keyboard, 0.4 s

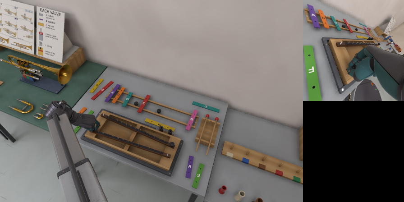R -308 937 608, 1 100 1, 97 -1 23, 9, tips 20 37 120, 24 52 120, 6 70 124, -8 29 64, -17 31 57. Base. Camera 1000, 0 76 65, 100 -1 0

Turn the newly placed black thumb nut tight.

> r1 s1 z29 thumb -4 -14 1 index 1 24 3 middle 0 5 -1 ring 0 1 11 little -1 0 7
